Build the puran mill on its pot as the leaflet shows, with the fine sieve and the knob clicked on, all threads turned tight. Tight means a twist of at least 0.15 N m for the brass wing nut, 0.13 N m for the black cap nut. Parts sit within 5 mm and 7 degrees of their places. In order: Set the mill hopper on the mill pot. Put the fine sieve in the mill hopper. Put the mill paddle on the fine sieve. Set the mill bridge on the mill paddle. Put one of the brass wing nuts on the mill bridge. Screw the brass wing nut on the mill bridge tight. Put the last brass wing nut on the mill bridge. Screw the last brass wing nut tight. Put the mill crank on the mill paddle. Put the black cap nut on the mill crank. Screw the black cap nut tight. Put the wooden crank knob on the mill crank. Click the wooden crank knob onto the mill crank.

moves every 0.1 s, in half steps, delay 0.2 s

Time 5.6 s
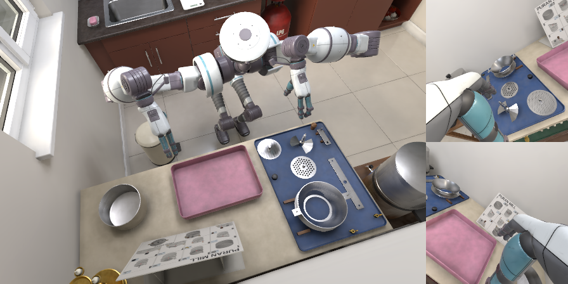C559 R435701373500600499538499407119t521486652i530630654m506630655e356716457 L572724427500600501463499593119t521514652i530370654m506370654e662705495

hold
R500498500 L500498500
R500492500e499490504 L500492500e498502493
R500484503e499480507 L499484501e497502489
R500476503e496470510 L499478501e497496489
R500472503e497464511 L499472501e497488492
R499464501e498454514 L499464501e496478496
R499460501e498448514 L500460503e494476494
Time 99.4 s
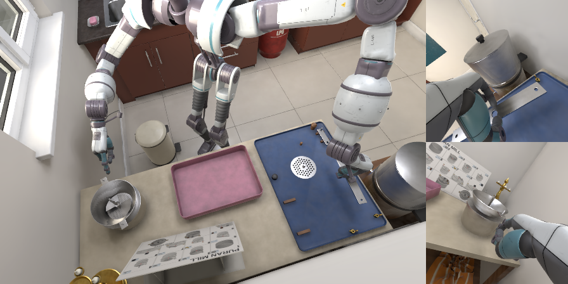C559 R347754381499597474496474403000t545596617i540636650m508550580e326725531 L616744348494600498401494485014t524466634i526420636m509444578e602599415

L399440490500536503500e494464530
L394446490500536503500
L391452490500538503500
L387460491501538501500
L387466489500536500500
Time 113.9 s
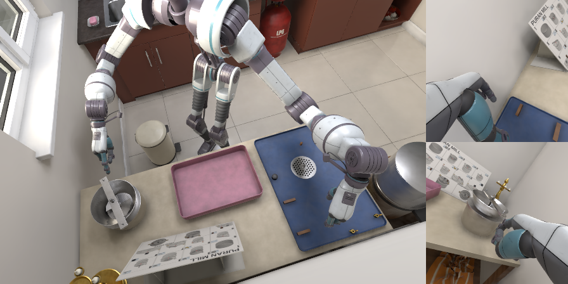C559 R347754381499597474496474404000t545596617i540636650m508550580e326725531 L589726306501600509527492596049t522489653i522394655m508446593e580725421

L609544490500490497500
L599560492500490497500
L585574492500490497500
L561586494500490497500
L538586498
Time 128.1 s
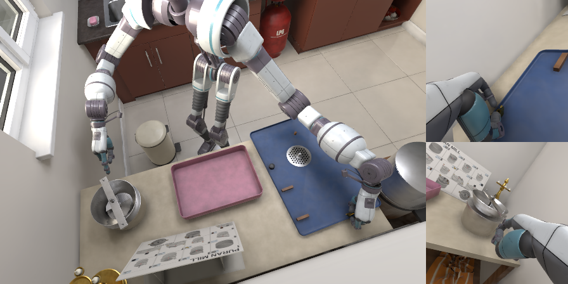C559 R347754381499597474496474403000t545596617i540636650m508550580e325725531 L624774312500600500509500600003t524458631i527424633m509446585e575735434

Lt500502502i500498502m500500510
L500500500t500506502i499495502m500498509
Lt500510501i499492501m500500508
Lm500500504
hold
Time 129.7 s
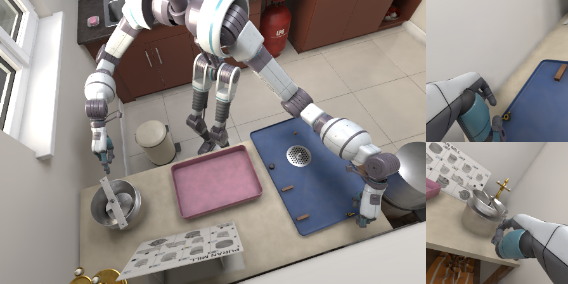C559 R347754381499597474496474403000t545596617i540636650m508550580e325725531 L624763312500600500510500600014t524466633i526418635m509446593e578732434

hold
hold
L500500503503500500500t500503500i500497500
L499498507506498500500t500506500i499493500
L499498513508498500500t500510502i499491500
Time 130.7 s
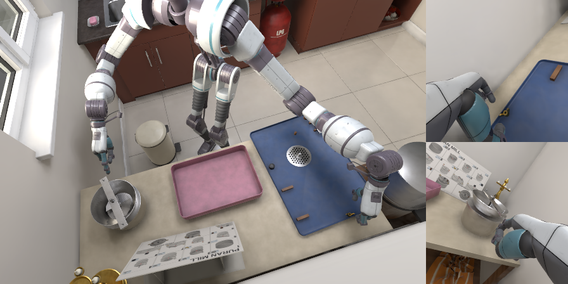C559 R347754381499597474496474403000t545596617i540636650m508550580e325725531 L624761317501600509507491599039t521483644i522402645m509446593e581730435

L499498518513496498500i500496504
L498500520513496498500i499497501
L499504516511498500500t501501500
L500510511508500500500
L500516506t498501500
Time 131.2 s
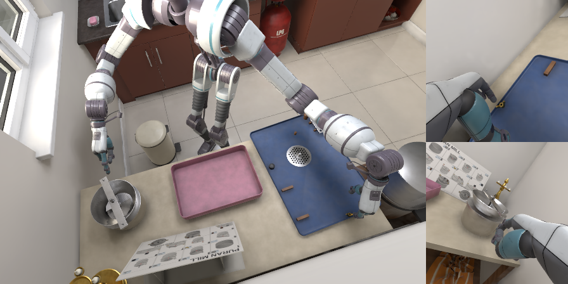C559 R347754381499597474496474403000t545596617i540636650m508550580e325725531 L624761322501598520504480598048t524489653i521395655m509446593e583728436

L499518504
L499514501
L500512500
L501510499
L500510500
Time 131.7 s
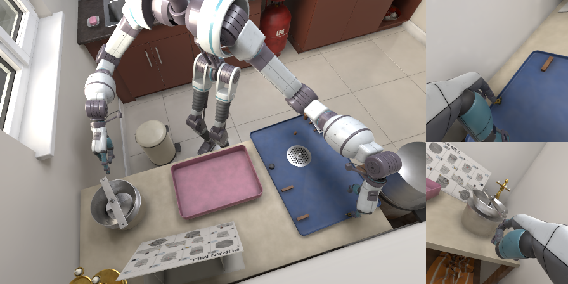C559 R347754381499597474496474403000t545596617i540636650m508550580e325725531 L624764323501598522504478597049t522490653i521395655m509446593e583729436

hold
hold
hold
L497502500
L497504500
L496506502501498501500
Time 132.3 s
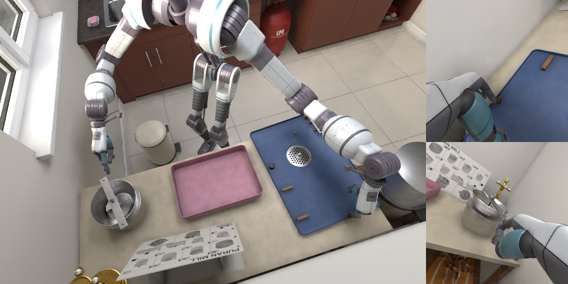C559 R347754381499597474496474403000t545596617i540636650m508550580e325725531 L624766323501598522504478597049t522490653i521395655m509446593e582729437

L496506502
L496506502
L497506500
hold
L500506500
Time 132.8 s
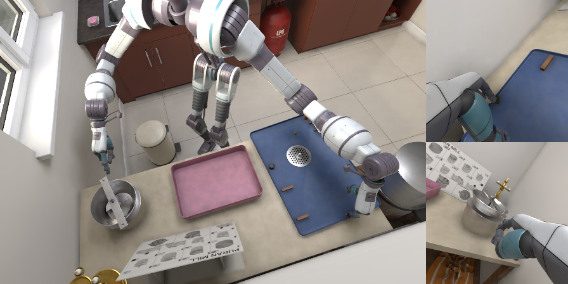C559 R347754381499597474496474403000t545596617i540636650m508550580e325725531 L623767324501597523504477597049t522490653i521395655m509446593e582730437

hold
L500506500
Li501499500
Li501498500
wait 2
L500506503
L499504504
L497504509i500498501
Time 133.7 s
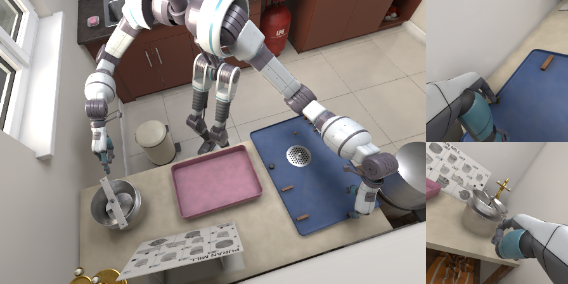C559 R347754381499597474496474403000t545596617i540636650m508550580e325725531 L622767323501598522504478597049t522490653i522395654m509446593e581730437

L496506510
L495506511
L495506514i500501500
L495506514
L495506514i501504500
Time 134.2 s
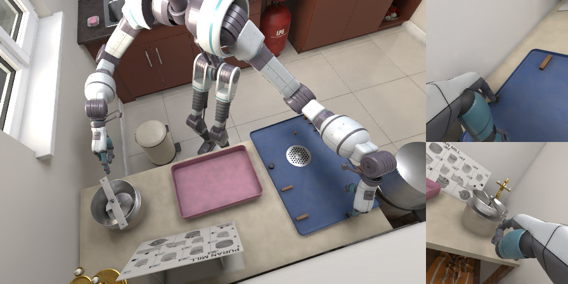C559 R347754381499597474496474403000t545596617i540636650m508550580e325725531 L621767325501598521503479598051t521490653i521391655m509446593e581731439

L496506513
L496506510i501504500
Li501504500
Li501504500
hold
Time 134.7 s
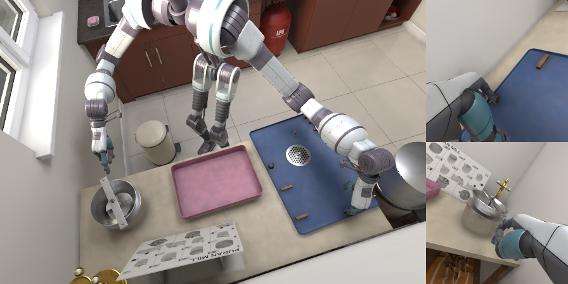C559 R347754381499597474496474403000t545596617i540636650m508550580e325725531 L620767328501598522504478598050t521490653i521394655m509446593e580732441

hold
hold
hold
L499504507
L497504511
L496504516
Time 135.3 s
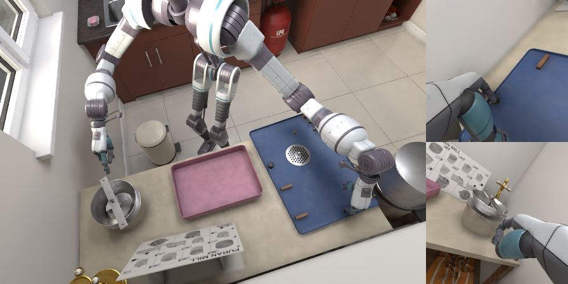C559 R347754381499597474496474403000t545596617i540636650m508550580e325725531 L620767328501598522504478597049t521490653i522396655m509446593e580732442

L493504519i501500500
L492504520i500499500
L492504520
L492504520
L493504521
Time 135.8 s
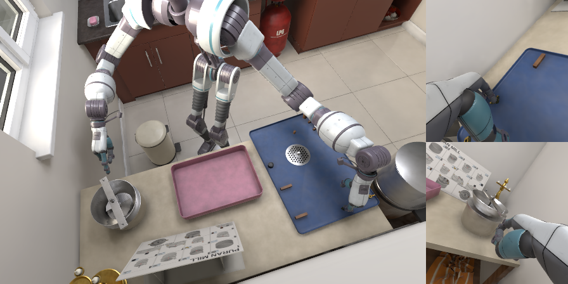C559 R347754381499597474496474403000t545596617i540636650m508550580e325725531 L619767332501598522504478598050t522490653i522395654m509446593e580734446

L493504521e490510516
L492504520
L492504517
L495504514i501502500
hold
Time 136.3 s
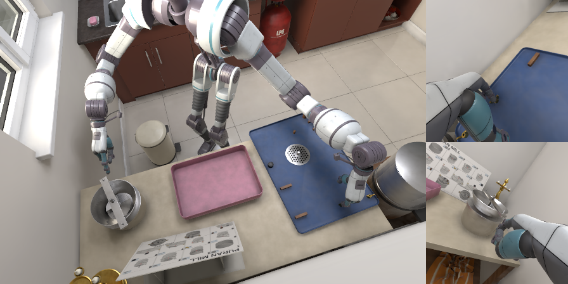C559 R347754381499597474496474403000t545596617i540636650m508550580e325725531 L617767336501598522504478598050t522490653i521394654m509446593e578736450

Li501503501
hold
hold
Li500502500
L501500501
L503492497
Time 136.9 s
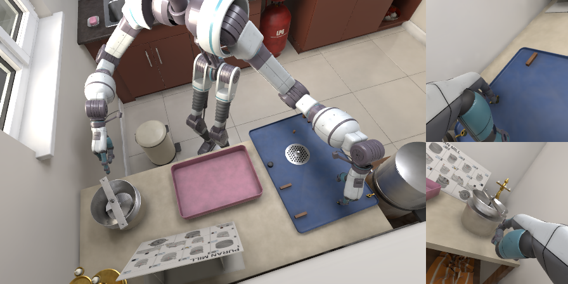C559 R347754381499597474496474403000t545596617i540636650m508550580e325725531 L616767337501598522504478598049t521490653i522396655m509446593e577736450

L502488486
L498488470501502499500i500499500
L495498459i500498500
L495508456
L496516463
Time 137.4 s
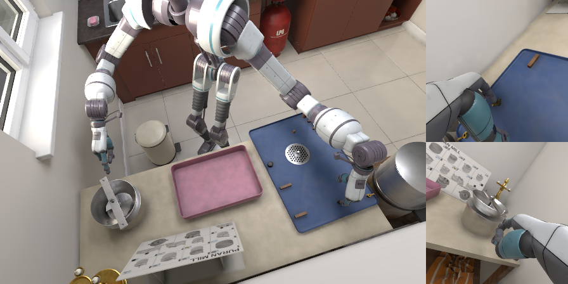C559 R347754381499597474496474403000t545596617i540636650m508550580e325725531 L616765334501597523504477597049t522490653i522396655m509446593e579734446

L498524476
L498524484
L498516484
L497506480
L497506477
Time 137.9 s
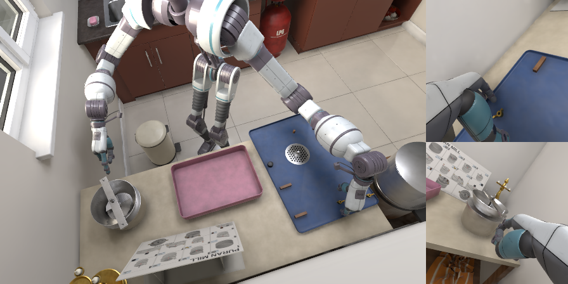C559 R347754381499597474496474403000t545596617i540636650m508550580e325725531 L615770327501597523504477597049t522490653i522397655m509446593e579733440

L497504475i500497500
L498504470i499495499
L498504468i499493499
L496504466i499490499
L495504465i499488500
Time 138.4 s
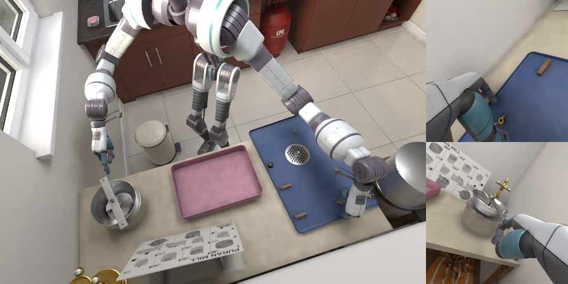C559 R347754381499597474496474403000t545596617i540636650m508550580e325725531 L615770321501597523504477597046t522490653i522402654m509446593e579732435

L496504466i499488500
L496504466i499489500
L496504466i499489500
L496504466i499489499
L496506466
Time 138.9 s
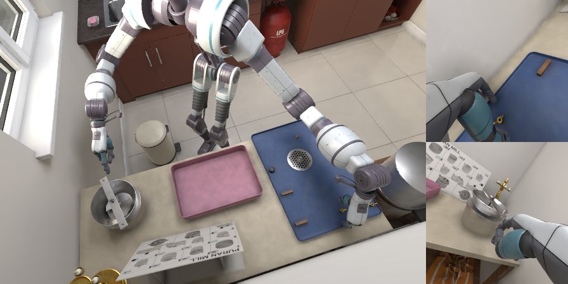C559 R347754381499597474496474403000t545596617i540636650m508550580e325725531 L614770313501597523504477597048t522490653i521397655m509446593e579729428

L498506468
L498506473
L500506480
hold
Li500493500
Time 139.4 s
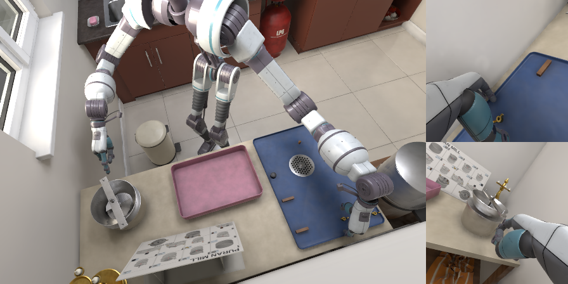C559 R347754381499597474496474403000t545596617i540636650m508550580e325725531 L613770305501597523504477597050t521490653i521394654m509446593e578727422

hold
hold
L499496501t500498499i500498500
L497484506t500495494i500505495
L499468510494496500500t502491486i502510489
L500458514487494502500t503489481i503512484
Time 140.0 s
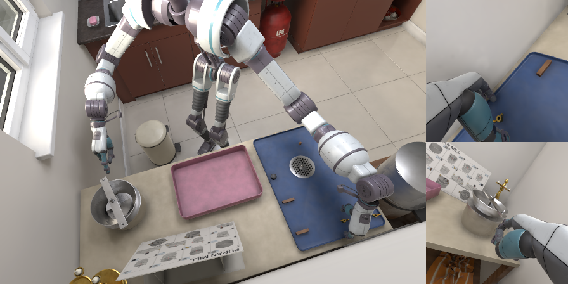C559 R347754381499597474496474403000t545596617i540636650m508550580e325725531 L613769305501597523504477597047t522487652i521394654m509446593e579727422

L512460514475488501500t502493486i503510486
L521472509466484501500t501494493i502509492
L521494507473486499500t500494498i501509497
L513508501484494499500t500494499e478524518
L506510497t500493500i501506500
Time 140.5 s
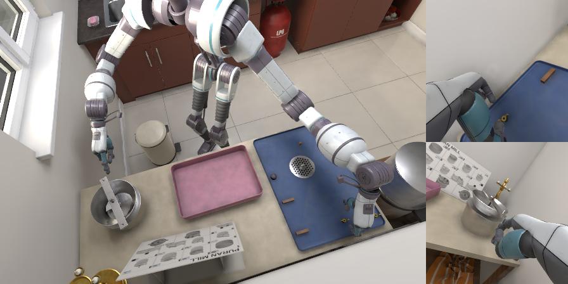C559 R347754381499597474496474403000t545596617i540636650m508550580e325725531 L616761307500600504495496600026t524475633i525411636m509446593e575734432

L501506499t500501500i501504499m500500499
Lt501495498i502510496m500500497
Lt500501500i500501500m499500500
L500500500500498500500t500497500i499498501m500500501
Li500499501m500500501
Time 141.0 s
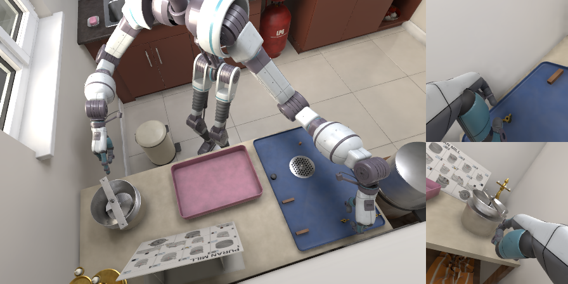C559 R347754381499597474496474403000t545596617i540636650m508550580e325725531 L617762307500600500494500600014t525468632i527422633m509446591e573735432

Lt500492498i501508497m500500496
L500508500t500499500i500499500m500500501
L500522500m500500501
L500542503i499494502
L500558500
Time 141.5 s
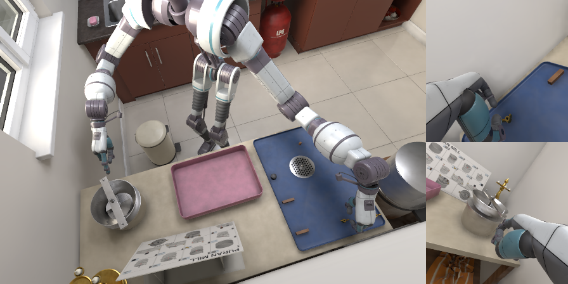C559 R347754381499597474496474403000t545596617i540636650m508550580e325725531 L617764306500600500493500600011t524464632i526420634m508446592e573736432

L500560500
L500550500
L499534501
L499522501
L500512500
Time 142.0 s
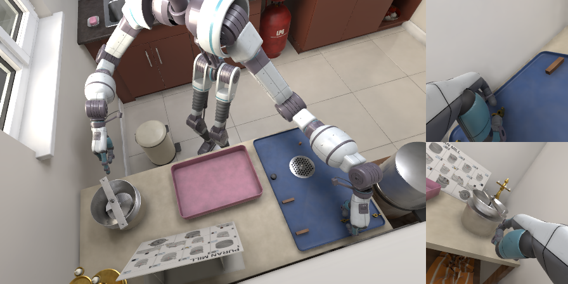C559 R347754381499597474496474403000t545596617i540636650m508550580e325725531 L617776307500600501493499600014t524466633i526418635m508446592e570738433

hold
L500504500
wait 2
Lt500497501i500502501
Lt499496501i500504501
hold
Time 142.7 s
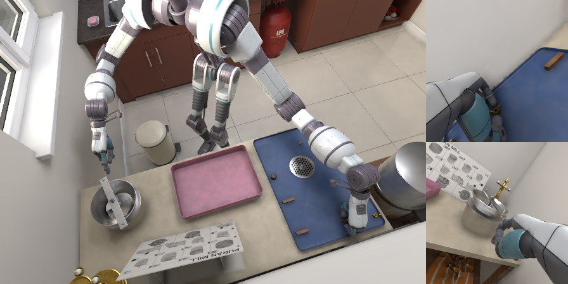C559 R347754381499597474496474403000t545596617i540636650m508550580e326725531 L617778307500600500493500600013t524466633i526418634m508446592e570738433

Lt500497500i501505501
Li500505500
Li500505500
Lt500497499i500505500
Lt500497500i501504501
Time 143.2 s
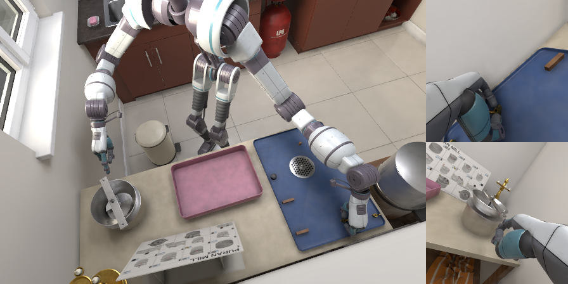C559 R347754381499597474496474403000t545596617i540636650m508550580e326725531 L617778306500600500493500600006t524461634i526424635m508446592e570738433

Lt500496500i501504501
Lt500501500i500501500
Lt500499498i500502498m500500499
Lt501497497i501504497m500501496
L500500500t501495497i501504498
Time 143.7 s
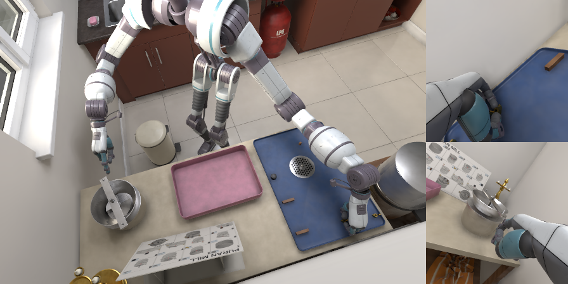C559 R347754381499597474496474403000t545596617i540636650m508550580e326725531 L617778306500600500493500600003t524459634i527428635m508446592e570738433

L500494500t501495498i501504499m500500496
L500486500t500496499m500500496
L500478500t500498500i500502500m500500496
L500468500m500500496
L500460500m500499497
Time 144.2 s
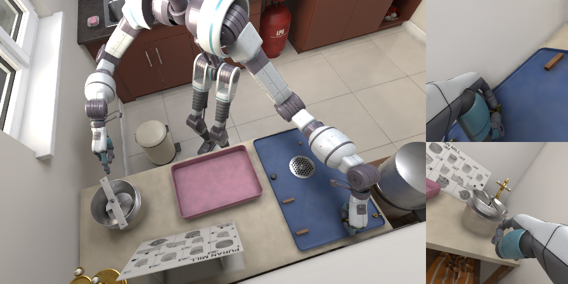C559 R347754381499597474496474403000t545596617i540636650m508550580e325725531 L617776307500600500493500600001t524459633i528428635m509446586e570738433

L500456500t500497499
L500460500m500499500
L500472500
L500486500
hold
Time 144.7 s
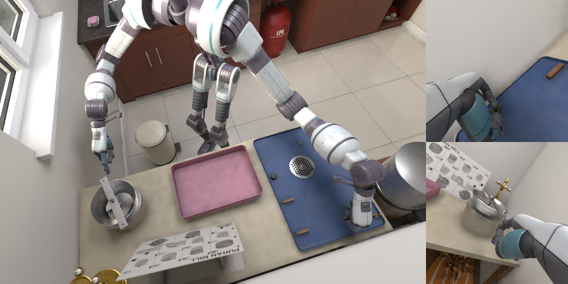C559 R347754381499597474496474403000t545596617i540636650m508550580e325725531 L617767307500600500493500600002t524459633i527428635m509445583e573736433

hold
L500484500e497500494
L499466499500498500500
L487436499500496500500t501497499i500503499
L473414499500494500500
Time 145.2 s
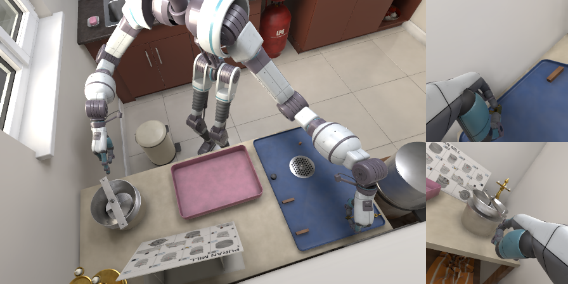C559 R347754381499597474496474403000t545596617i540636650m508550580e326725531 L616761306500600500493500600002t524459633i527428635m509445583e573736432

L452402498500492500500
L433408497500488500500t501496499
L416420498501488501500i501504498m500500498
L405430498501488501500t501495498m500500497
L397442498501488501500i501505498
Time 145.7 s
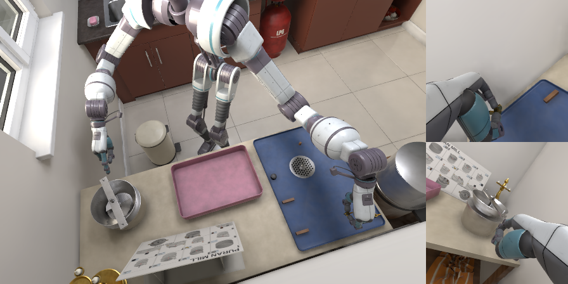C559 R347754381499597474496474403000t545596617i540636650m508550580e326725531 L604741306500600500485500599002t524458633i527428635m509445583e573735430

L392450497500488500500t501494497m500499498
L390456497500488500500m500499498
L388460496500488500500i501506497
L385466496500488503500
L384470497500490503500
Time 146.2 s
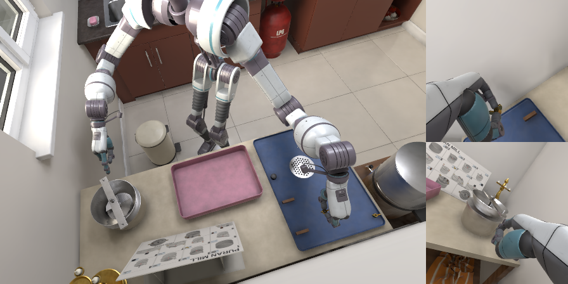C559 R347754381499597474496474403000t545596617i540636650m508550580e326725531 L576728306501600500474501597002t525458633i527428635m509444579e567738425

L384474497500490500500
L384478497500488500500
L383480499500488500500
L381482497501488501500
L381484497501488501500
